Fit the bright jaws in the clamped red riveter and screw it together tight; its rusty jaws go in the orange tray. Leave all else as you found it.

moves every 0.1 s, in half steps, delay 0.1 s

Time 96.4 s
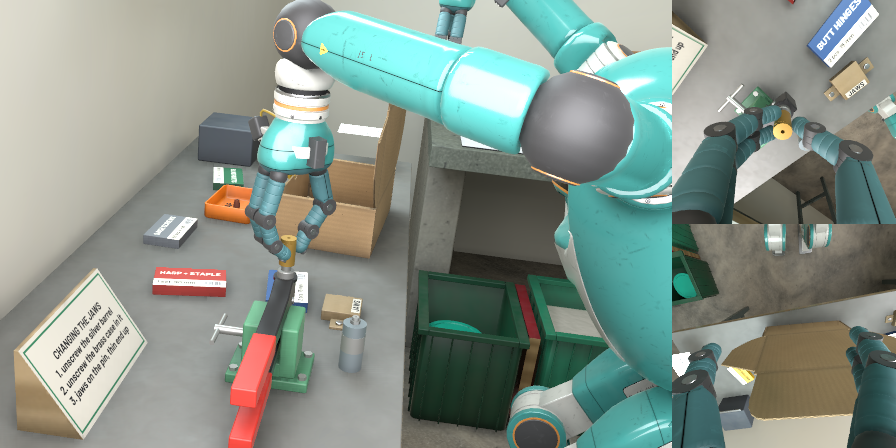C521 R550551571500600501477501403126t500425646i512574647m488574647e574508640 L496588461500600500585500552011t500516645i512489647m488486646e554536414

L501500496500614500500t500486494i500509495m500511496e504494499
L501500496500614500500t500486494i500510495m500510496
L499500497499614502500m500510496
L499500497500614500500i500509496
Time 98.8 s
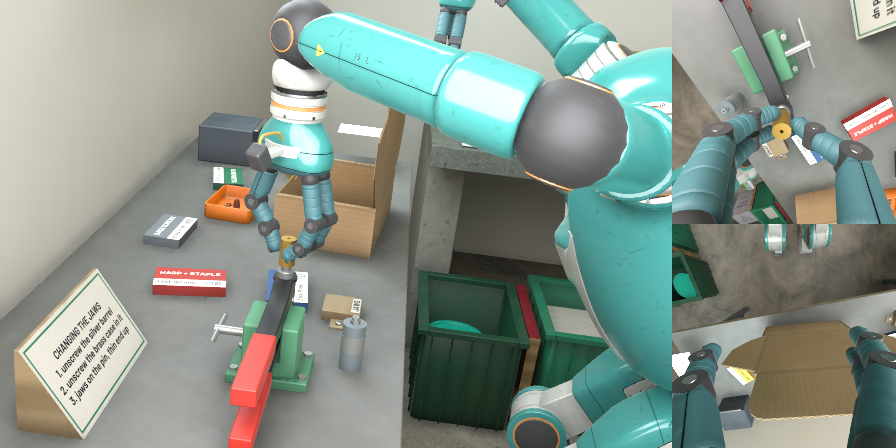C521 R550551571500600501477501403126t500425646i512574647m488574647e574508640 L495588461500600500415500553012t500516645i512488646m488486646e553537415

Lt500501500m500497500
L500500500500482500500t500499500i500499500m500499500e504492499
L500500500500442500500i500499499
L501498498502408501500
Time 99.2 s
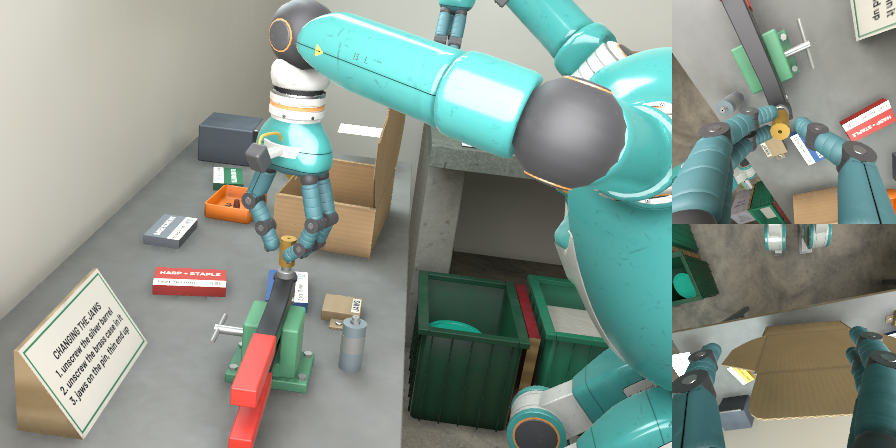C521 R550551571500600501477501403126t500425646i512574647m488574647e574508640 L495588461500600500413500549017t500518645i512486646m488482646e553537415

L501500498500392500500
L501500498500390500500
L501500498500392500500
L501500498500390500500i500501500
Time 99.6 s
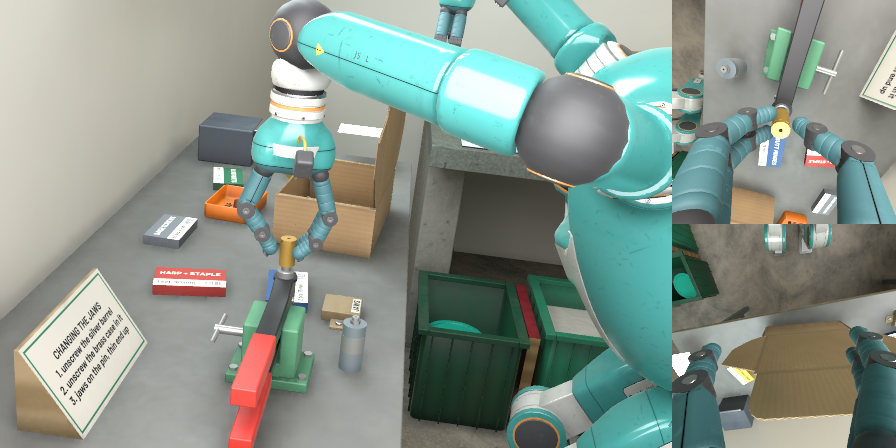C521 R550551571500600501477501403126t500425646i512574647m488574647e574508640 L495588461500600500402500478016t500517645i512485645m488483646e553537415

L501500498500390500500
L500500500502392501500
L502500501502390501500
L502500501500390500500e504490501
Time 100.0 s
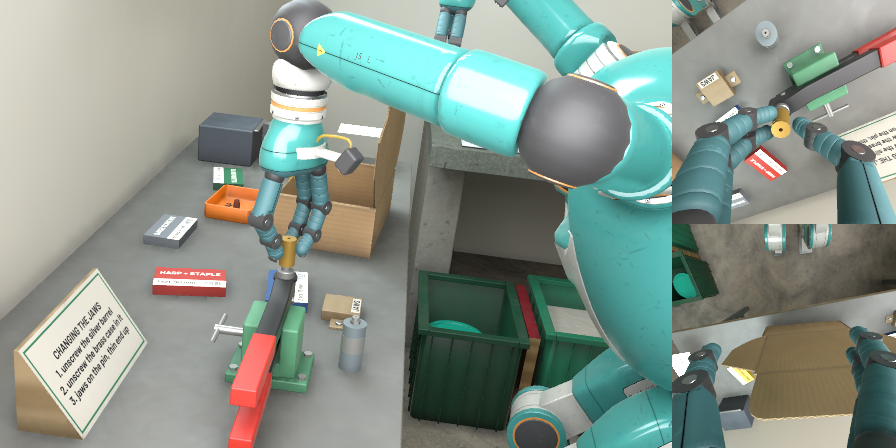C521 R550551571500600501477501403126t500425646i512574647m488574647e574508640 L495588461500600500448500415016t500517645i512485645m488483646e554537414

L503500499500390500500
L502498501500392500500
L502502501501392498500
L500502500502390501500i500497501
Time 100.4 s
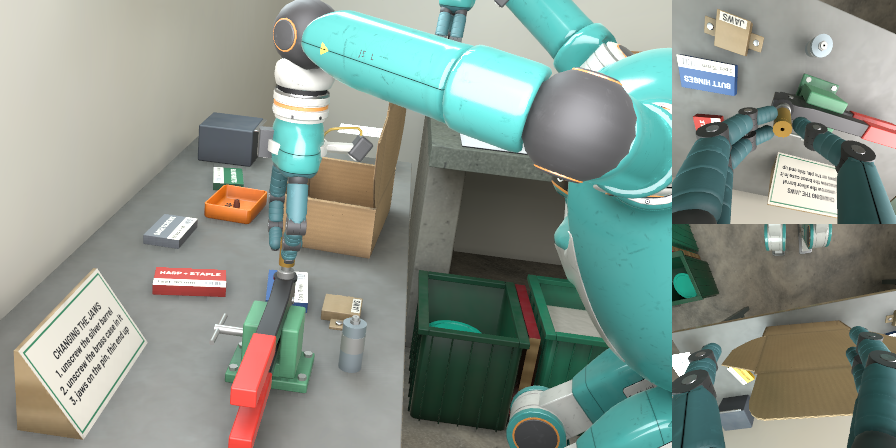C521 R550551571500600501477501403126t500425646i512574647m488574647e574508640 L496588461500600500525500403016t500517645i512485645m488483646e555535414

L502500501502390501500t500502500m500499500
L502500501500390500500t500502501i500496501
L501500503500390500500t500502501
L499500502500390500500m500499500
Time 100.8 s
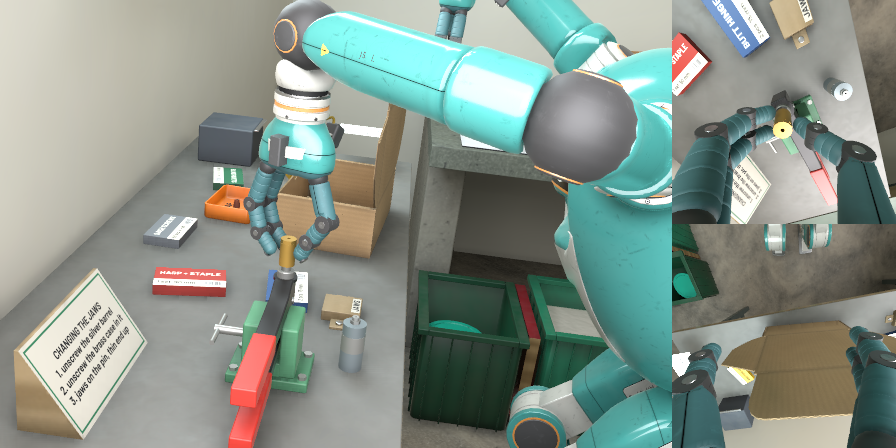C521 R550551571499600501477501403126t500425646i512574647m488574647e574508640 L496588461500600500587500451019t500518645i512483646m488482646e555536414

L499500502500392500500t500501500
L499500502500392500500
L499500502502390501500
L499500502502390501500t500495500i500505500m500504500
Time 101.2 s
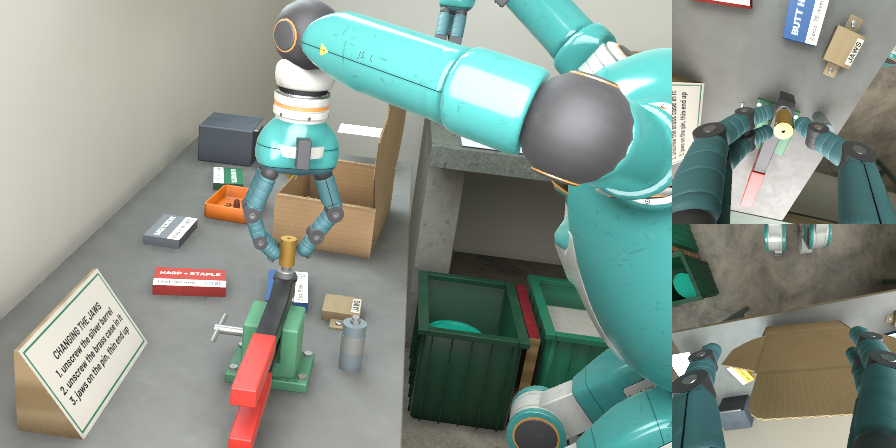C521 R550551571500600501477501403126t500425646i512574647m488574647e574508640 L496588461500600500596500528021t500520645i512482646m488481646e554536414

L499500502500390500500t500495500
L499500502500408500500m500504500e499494502
L500500500500450500500t500495500i500505500m500504500
Lt500495500i500505500m500504500
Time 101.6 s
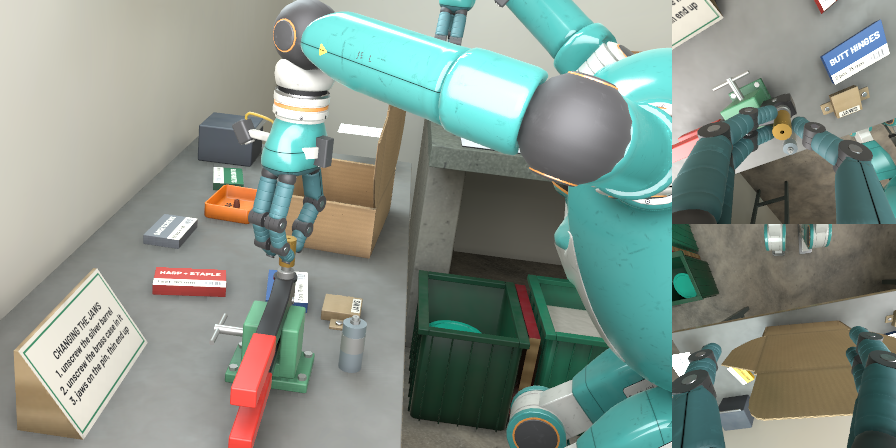C521 R550551571500600501477501403126t500425646i512574647m488574647e574508640 L496588462500600500550500587013t500516645i512486646m488485646e554536415

Lt500501500i500505500m500505500
Lt500497498i500502499m500502499
L500500500500502500500t500487494i500509496m500509496
L500500500500518500500t500477488i500515492m500515492
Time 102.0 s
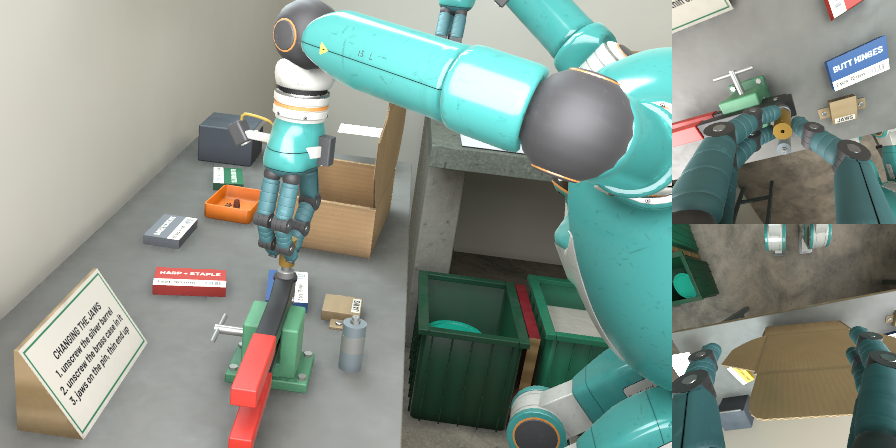C521 R550551571500600501477501403126t500425646i512574647m488574647e574508640 L496588461500600500544500590010t500515645i512489647m488487647e554535415

L500500500500558500500t500474486i500518491m500518491
L501500498500592500500
L501500498500606500500m500518492
L499498497500610500500t500476487
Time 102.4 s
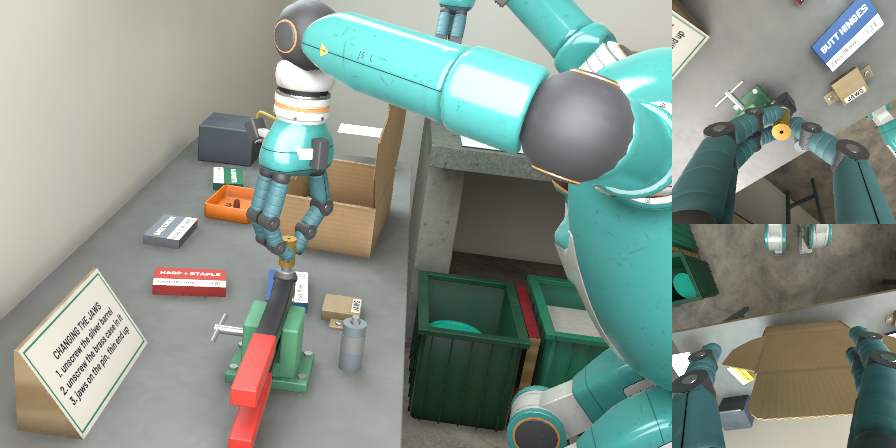C521 R550551571500600501477501403126t500425646i512574647m488574647e574508640 L496588462500600500580500560006t500512644i512491645m488488645e554536415

L499498497500608500500
L499498497500608500500
L497498497499608502500
L497500497499608502500
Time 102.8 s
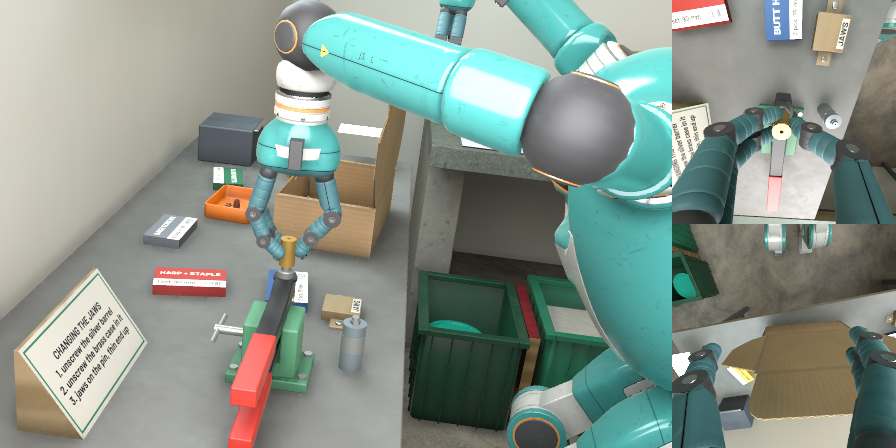C521 R550551571499600501477501403126t500425646i512574647m488574647e574508640 L496588461500600500599500484006t500513644i512491645m488488645e554536414

L497498497500610500500e502494501
L496498499500610500500
L494500498500608500500
L494500498499608502500
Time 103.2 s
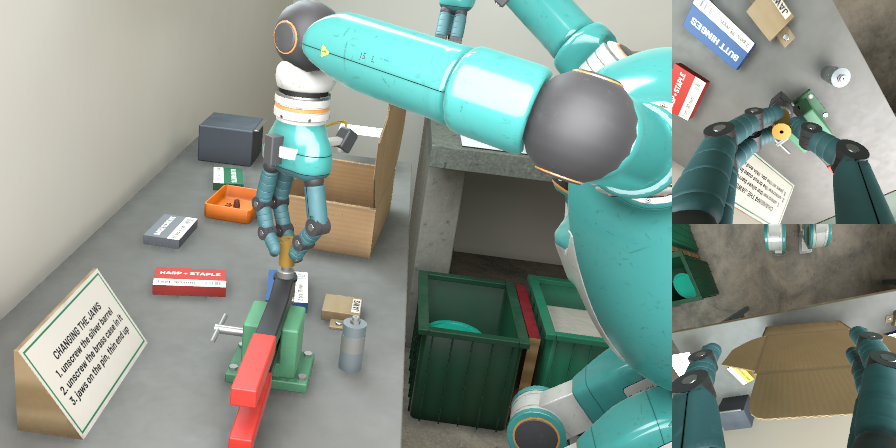C521 R550551571499600501477501403126t500425646i512574647m488574647e574508640 L496588461500600500557500418006t500512644i512491645m488488645e555536414

L494498500499608502500
L494498500500608500500
L496500501500608500500
L495500503499610502500
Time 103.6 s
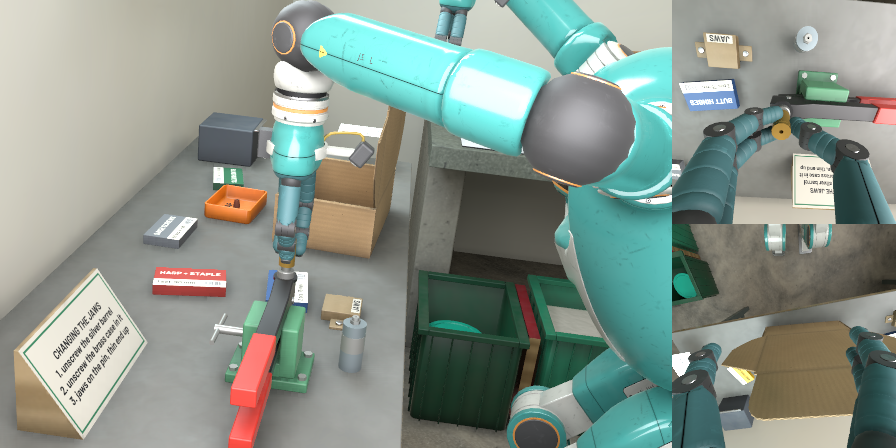C521 R550551571499600501477501403126t500425646i512574647m488574647e574508640 L496588460501600500482501402005t500512644i512491645m488488645e554536414

L495498503499610502500
L495500503500608500500
L497500503500608500500e497498503
L497500503499592502500
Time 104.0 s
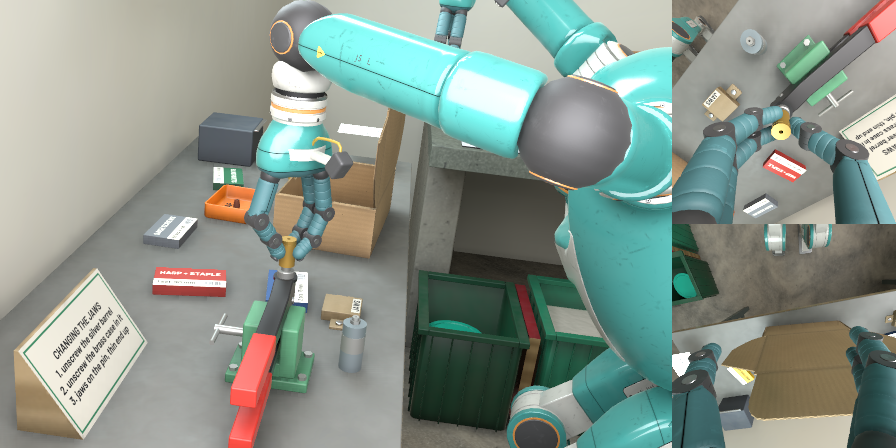C521 R550551571499600501477501403126t500425646i512574647m488574647e574508640 L495589461501600500417501445005t500512644i512491645m488488646e554537414

L497498503499552502500
hold
L499500502500502500500
hold
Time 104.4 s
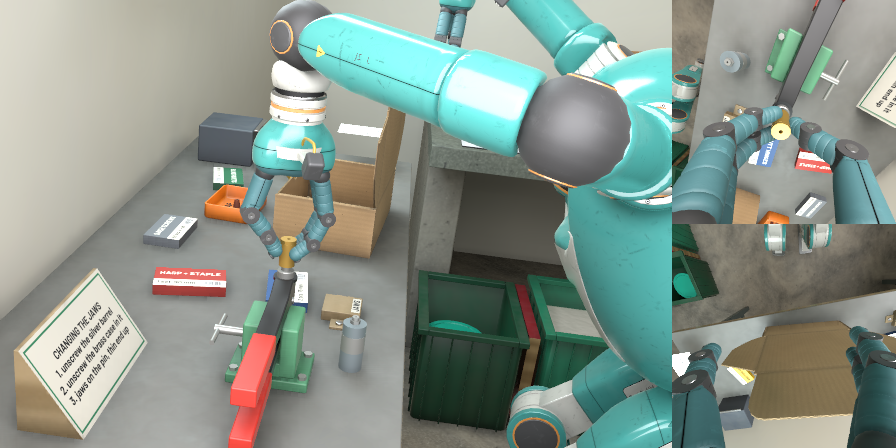C521 R550551571499600501477501403126t500425646i512574647m488574647e574508640 L495588461500600500403500475005t500512644i512490645m488488646e554537415

hold
Lt500474485i500519491m500521490
L499498502500504500500t500472484i500521490m500522489
L499498502500518500500t500472483
L499500502500528500500i500521489
L499500502500522500500m500523488
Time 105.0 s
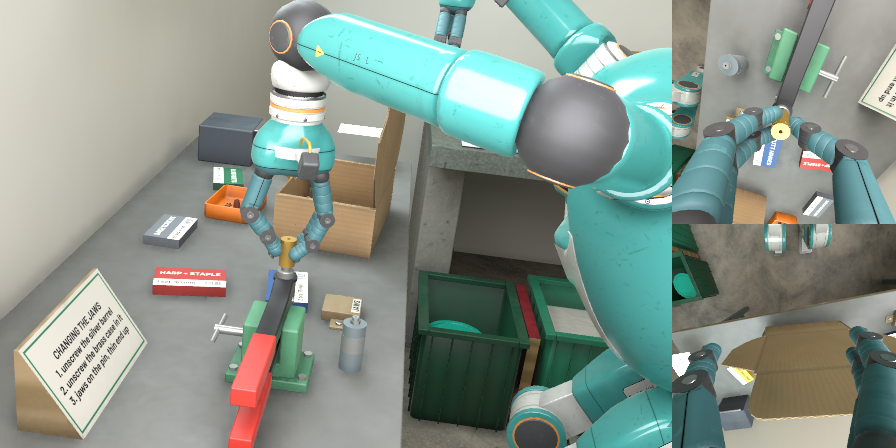C521 R550551571500600501477501403126t500425646i512574647m488574647e574508640 L495588461501600500401500483005t500512644i512490646m488488646e554537415

hold
hold
L499498502499546502500
L499498504499586502500
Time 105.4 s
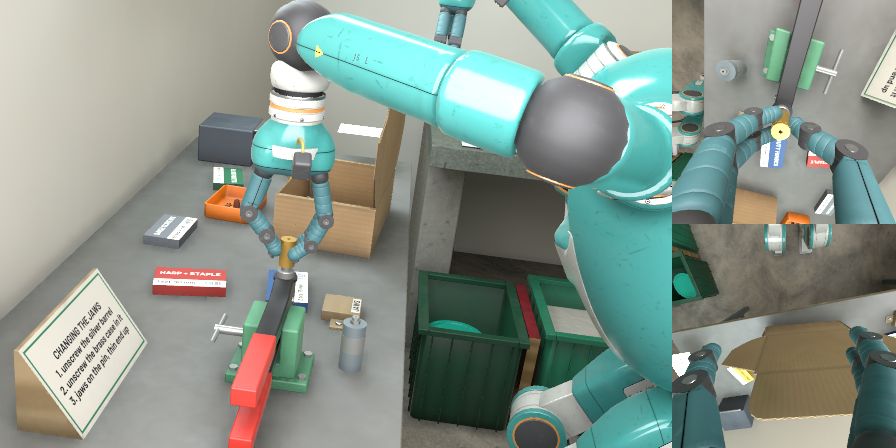C521 R550551571500600501477501403126t500425646i512574647m488574647e574508640 L495588461501600500400501494005t500512644i512490646m488488646e553537415

L499500502500566500500
hold
hold
hold
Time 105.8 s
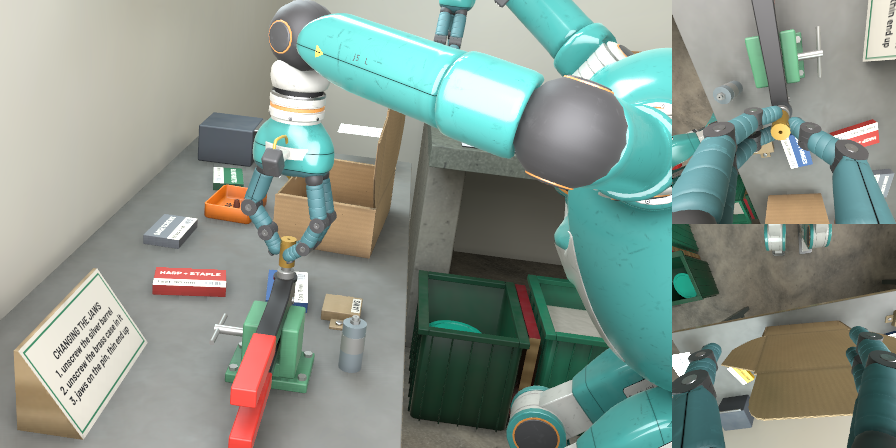C521 R550551571500600501477501403126t500425646i512574647m488574647e574508640 L495589461500600500405501531005t500511644i512490646m488488646e553537415

Lt500485493i500511495m500512495
L499498502t500500501i500501500m500501500
Lt500502500i500499500m500499500
Lt500503500i500498500m500497500
L500500500500498500500t500503499i500498499m500496499
L500498500t500507500i500492500m500492500
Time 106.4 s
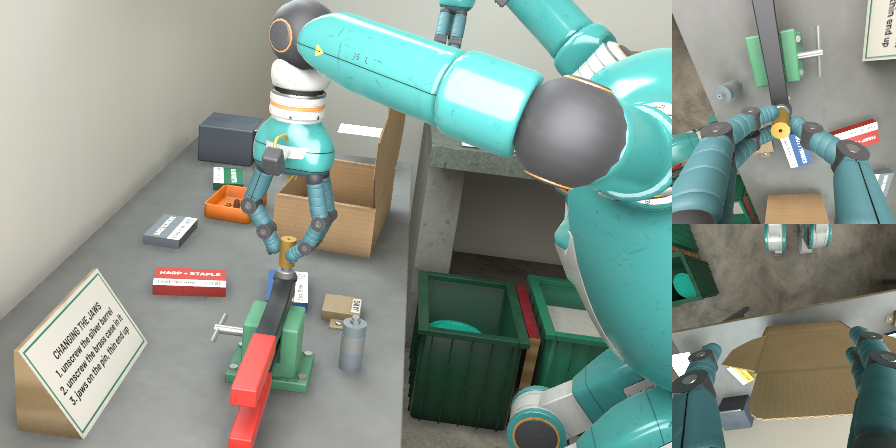C521 R550551571499600501477501403126t500425646i512574647m488574647e574508640 L495588461500600500405500531011t500514645i512487647m488486646e553537415

L500484500t500507500i500490500m500491500
L502466501500494500500t500506501m500494501
L505452497500468500500i500496500
L513446494500438500500t500506500i500496500m500496500
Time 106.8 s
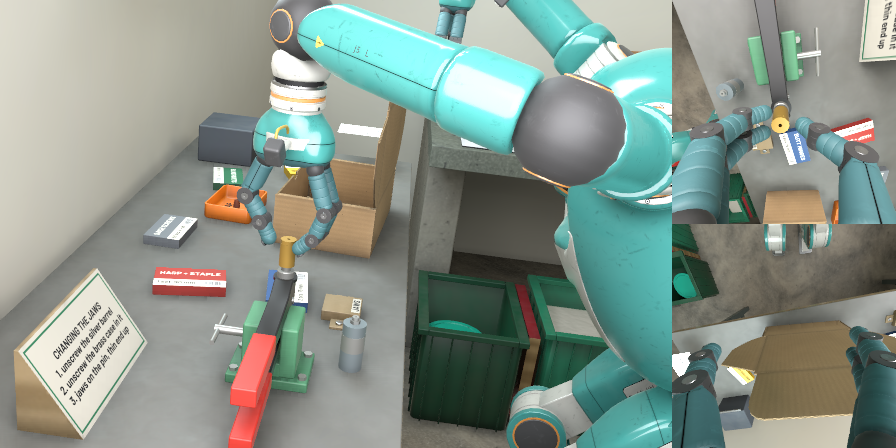C521 R550551571500600501477501403126t500425646i512574647m488574647e574508640 L495585461500600500404500528026t500521645i512479646m488478646e553537415

L532460485500414500500t500506500i500496500m500496500
L551480479500402500500
L561498473500398500500
L560510475502398501500
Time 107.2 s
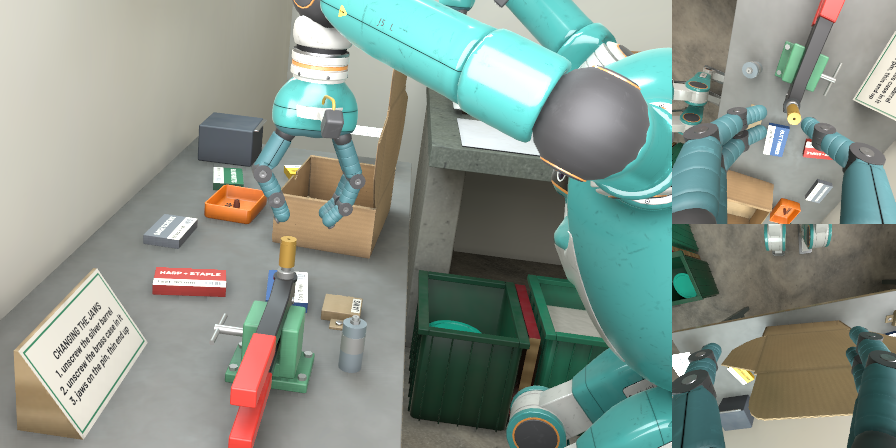C521 R550551571500600501477501403126t500425646i512574647m488574647e574508640 L501576458500600500404500471035t500527645i512474646m488474646e558534413

L553522479502398501500
L543530482501398498500e550494482
L534542486501396498500e538500487
L524552491502396501500
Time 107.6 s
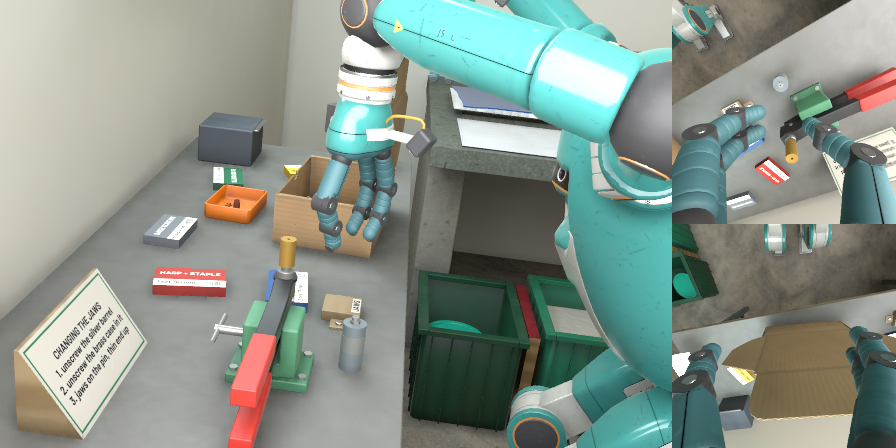C521 R550551571500600501477500403126t500425646i512574647m488574647e574508640 L513580454500600500449500414037t500528645i512473646m488474646e571531408

L514562494500398500500
L507568498501402498500
L503560499500418500500
L501544498500438500500
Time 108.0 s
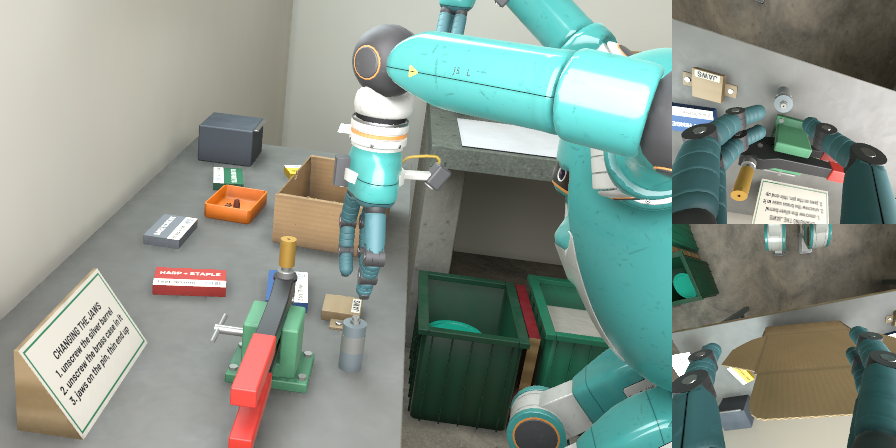C521 R550551571500600501477501403126t500425646i512574647m488574647e574508640 L516593452500600500521500402037t500528645i512473646m488474646e576531407

L500522500500466500500
hold
hold
hold
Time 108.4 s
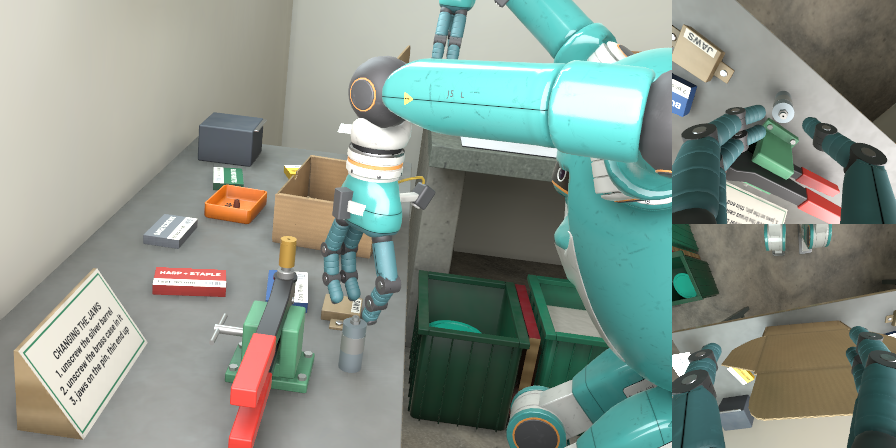C521 R550551571500600501477501403126t500425646i512574647m488574647e574508640 L517599452500600500549500413037t500528645i512473646m488474646e575531407

L500512500
L501528498
L501540498
L501544498t500497500i500503500m500502500
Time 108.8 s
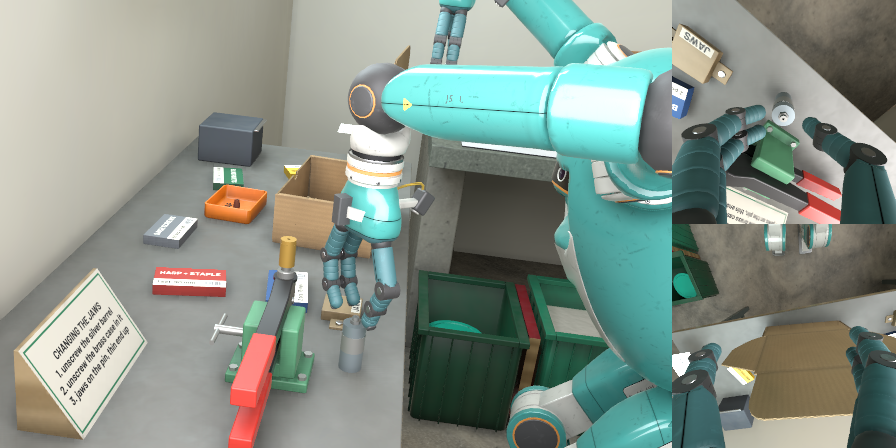C521 R550551571499600501477501403126t500425646i512574647m488574647e574508640 L517602452500600500548500413037t500528645i512473646m488474646e575531407

L500538500t500495499m500503499
L500528500t500497500m500503500
L500514500t500496500i500504500m500504500
Lt500496501i500504501
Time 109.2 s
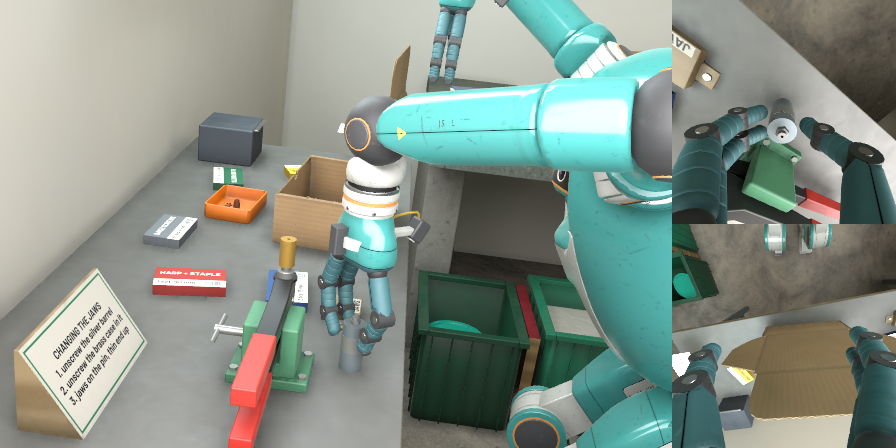C521 R550551571500600501477501403126t500425646i512574647m488574647e574508640 L517610452501600500548500412031t500524645i512476646m488476646e573532407

L500500500499498502500i500504500m500504500
Lt500496500i500505500m500504500
L500498500500498500500t500495500i500506500m500504501
Lt500495500m500504501
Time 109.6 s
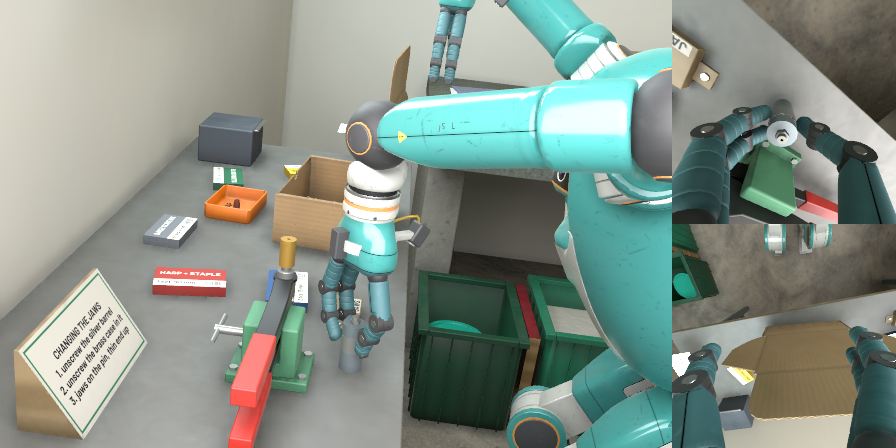C521 R550551571500600501477501403126t500425646i512574647m488574647e574508640 L517610452500600500549500413023t500520646i512480647m488480646e574532407

Lt500499500i500500499m500504500
L500498500502498501500t500500499i500500499m500506499
L500482500502492501500t500494498i500506498m500504499
L500462500500482500500t500486495i500511497m500508497
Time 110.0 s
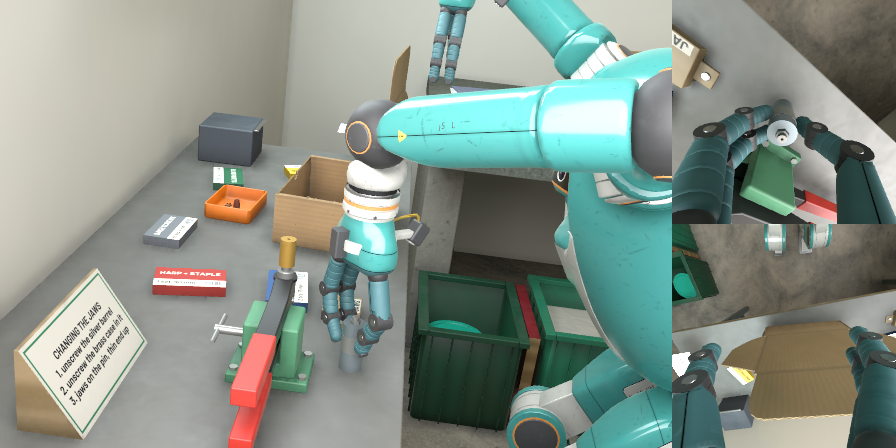C521 R550551571500600501477501403126t500425646i512574647m488574647e574508640 L517610452500600500550500413021t500520646i512481647m488483647e574531407

L501440503500446500500t500483493i500513496m500509496
L501426503500410500500t500483493i500513496m500511496e512500495
L502420501500392500500t500482492i500515495m500512495
L502420501502388501500t500481492i500516494m500513495
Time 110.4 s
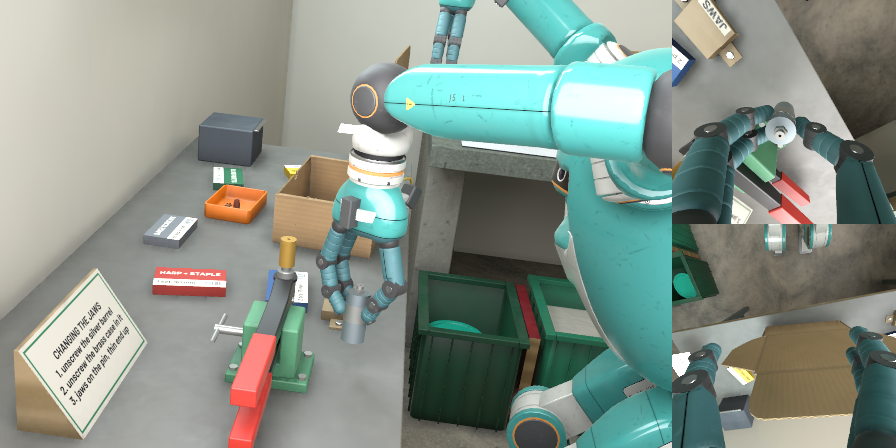C521 R550551571500600501477501403126t500425646i512574647m488574647e574508640 L517598452500600500578500438017t500517645i512482647m488484646e576531407

L501422503503386499500t500480492i500517494m500514495
L499424504503386499500
L492430506501386498500
L482438509500386500500
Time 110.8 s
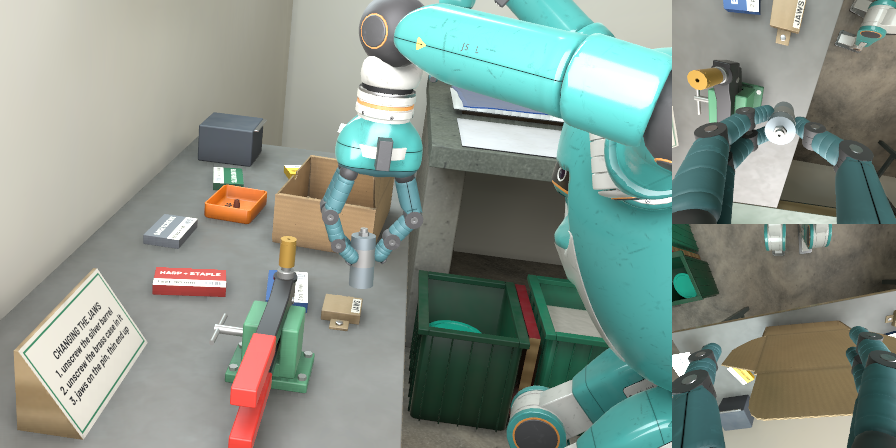C521 R550551571500600501477501403126t500425646i512574647m488574647e574508640 L517582453500600501599500516016t500517645i512482647m488484646e576530407

L472450514500386500500
L463460516500386500500
L452472520501388498500
L442484523500386500500
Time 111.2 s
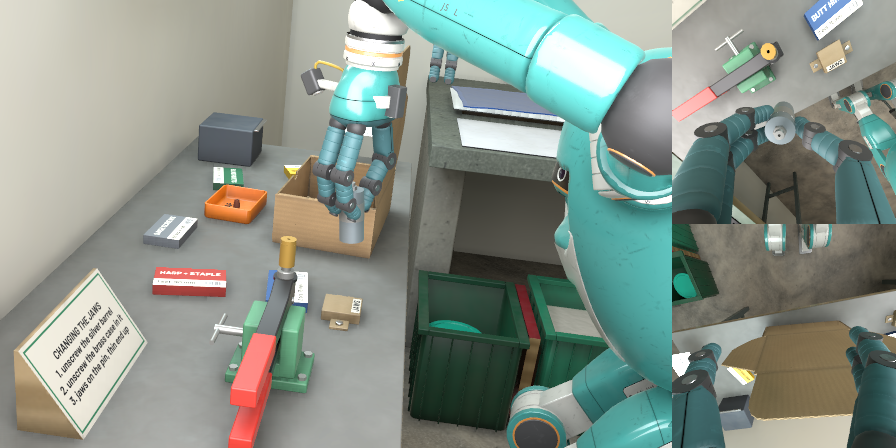C521 R550551571500600501477501403126t500425646i512574647m488574647e574508640 L511570455500600500554500584016t500516645i512482647m488484646e568531409

L435496525500386500500e433514531
L438506524500390500500
L455518517500404500500
L476530509500422500500t500481492i500518493
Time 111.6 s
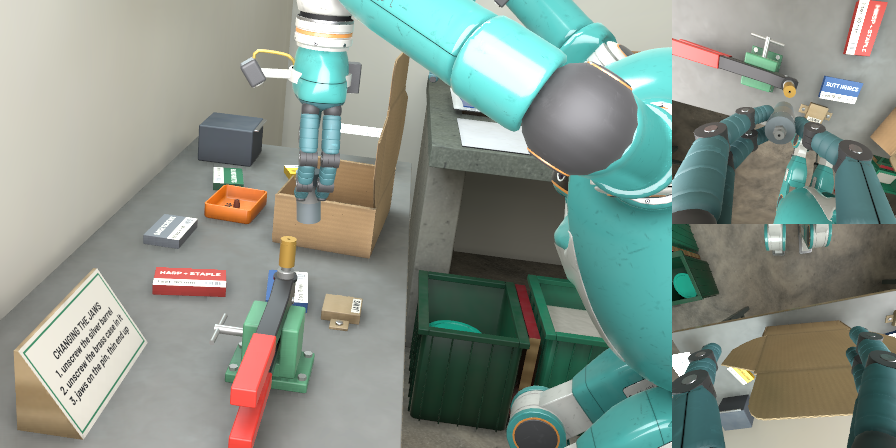C521 R550551571499600501477501403126t500425646i512574647m488574647e574508640 L498569460501600500475500597016t500516645i512482647m488484647e553534416

L491522503499454502500
hold
hold
hold
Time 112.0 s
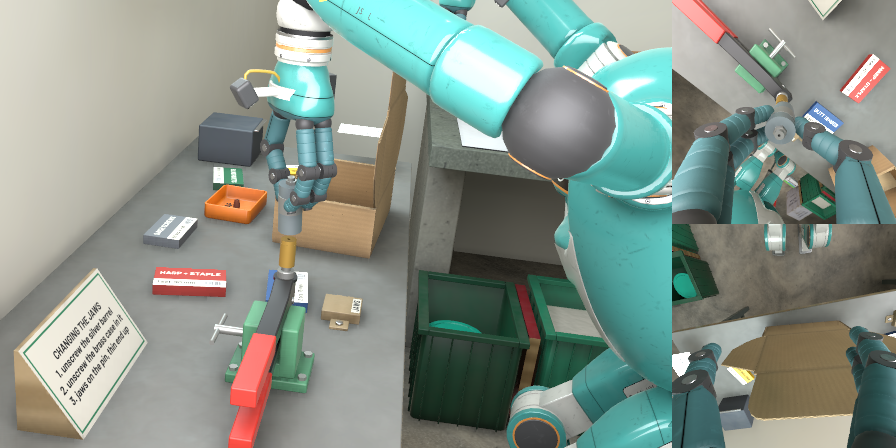C521 R550551571499600501477501403126t500425646i512574647m488574647e574508640 L495573462500600500442500581016t500516645i512482647m488484646e551536417

L504506501499500491500
L505514504497500482500
L503524505
L499528502499500496500
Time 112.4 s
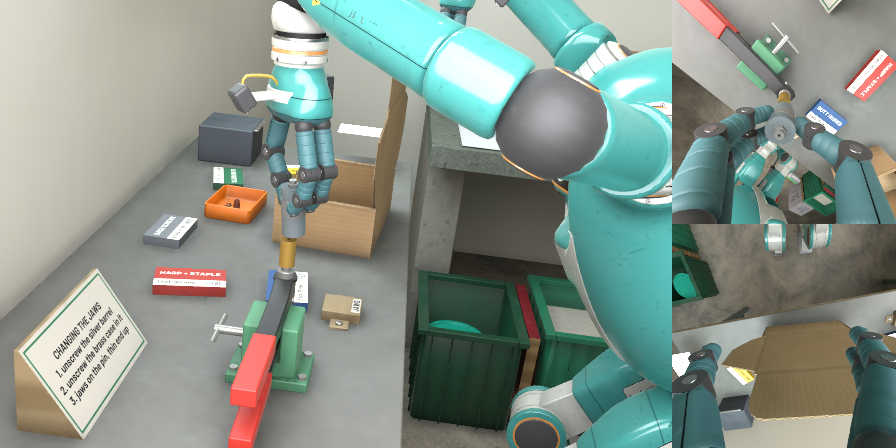C521 R550551571499600501477501403126t500425646i512574647m488574647e574508640 L496574462506600499442505581016t500516645i512482647m488484646e549537418

L501534498
L497546497
L493550496t500481491i500516494
L493550496
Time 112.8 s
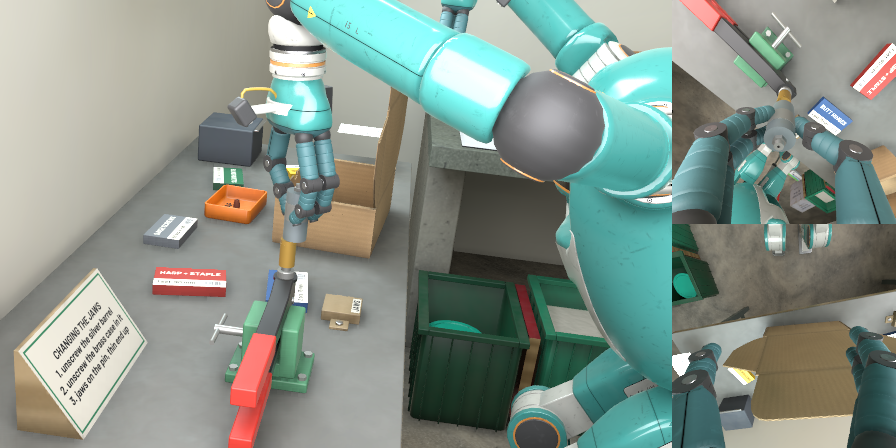C521 R550551571499600501477500403126t500425646i512574647m488574647e574508640 L497578463508600499442505581016t500516645i512483646m488484646e549537418

L496544494
L496536494498508499500
L494534492498544499500
L496526492502584501500
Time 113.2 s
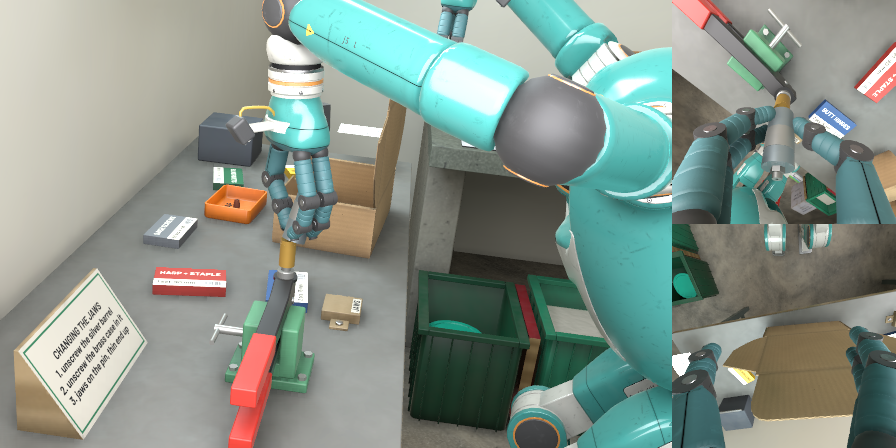C521 R550551571499600501477500403126t500425646i512574647m488574647e574508640 L497583463508600498444506583016t500516644i512483645m488481647e549538417

L498520493501604503500
L498518493501610503500e513492494
L500516494502610501500
L500514494503610499500i500515496m500518493
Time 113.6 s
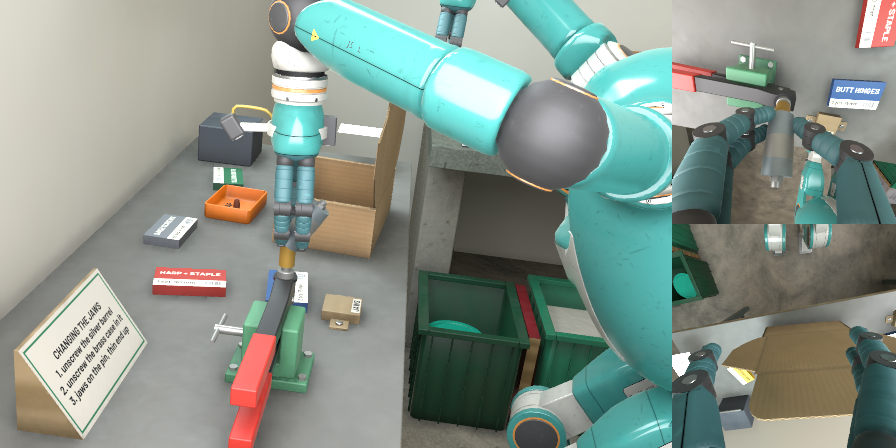C521 R550551571499600501477501403126t500425646i512574647m488574647e574508640 L496584462503600495508505600016t500516644i512484645m488480648e550538416

L500514494501610498500
L500512494501612498500
L499510496503612499500
L500508494503610499500i500516494
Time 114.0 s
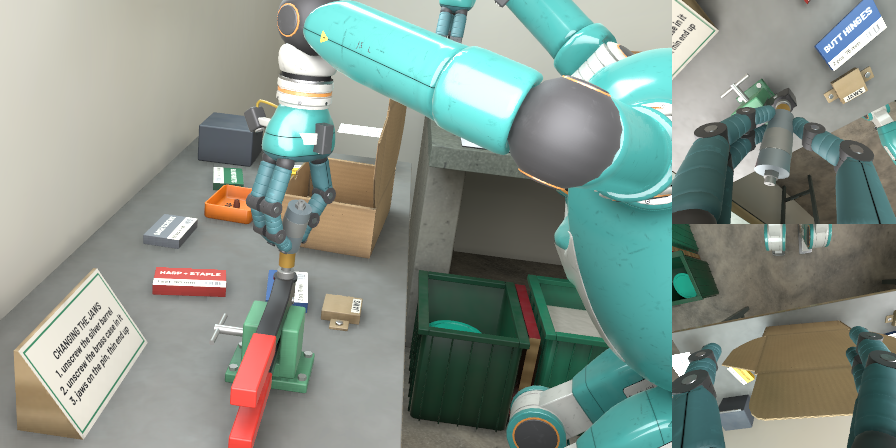C521 R550551571499600501477500403126t500425646i512574647m488574647e574508640 L496585461500600496577503564016t500515644i512483646m488481647e552538415

L498508493503610499500
L497506495501610498500
L497504495501610498500
L497504495501612498500
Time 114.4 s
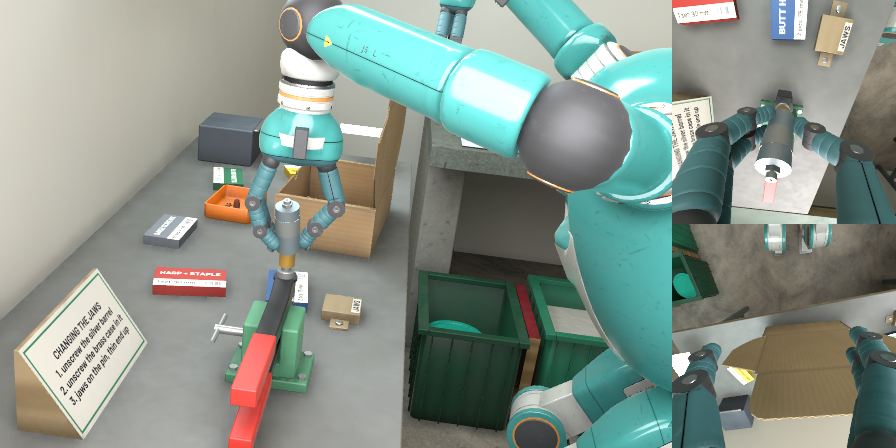C521 R550551571499600501477500403126t500425646i512574647m488574647e574508640 L496586461499600499599501489016t500516644i512484646m488481647e554538414

L497504497501612498500
L497502497501610498500e499496502
L495502496500610500500
L494502498500610500500
